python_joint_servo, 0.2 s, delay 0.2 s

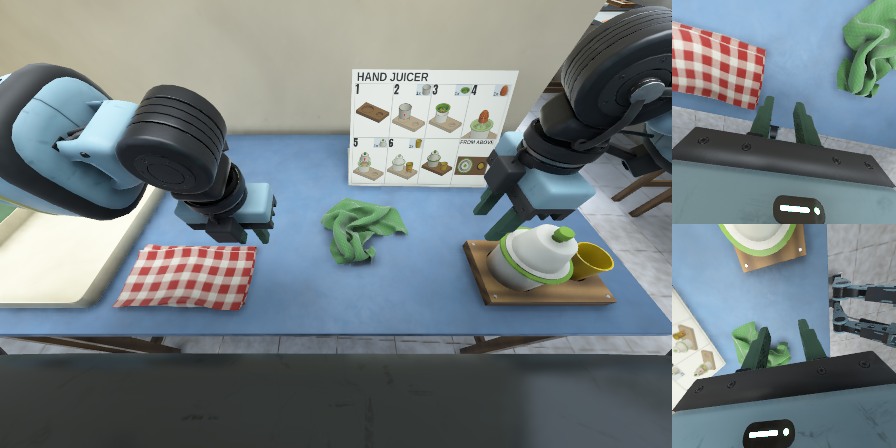R joints 133 57 -92 125 -76 95 -21, 402 -241 211, 0 0 -100, -100 1 0, 40. L joints 120 41 -85 130 87 -94 89, 401 144 167, 15 1 -99, 2 -100 0, 29. Torso joints 400. Base. Head 0 54. Camera 190 0 494, 59 0 -81, 0 -100 0
right.servo_j([2.326, 0.993, -1.599, 2.181, -1.326, 1.656, -0.369])
right.gripper.move(0.040)
left.servo_j([2.099, 0.718, -1.478, 2.268, 1.527, -1.645, 1.560])
left.gripper.move(0.029)
torso.move(0.400)
base.move(0.000, 0.000, 0.000)
head.move(0.001, 0.942)

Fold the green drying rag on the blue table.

right.servo_j([2.322, 0.995, -1.601, 2.182, -1.329, 1.653, -0.370])
left.servo_j([2.044, 0.424, -1.585, 2.231, 1.266, -1.631, 1.818])
torso.move(0.401)
head.move(-0.001, 0.941)
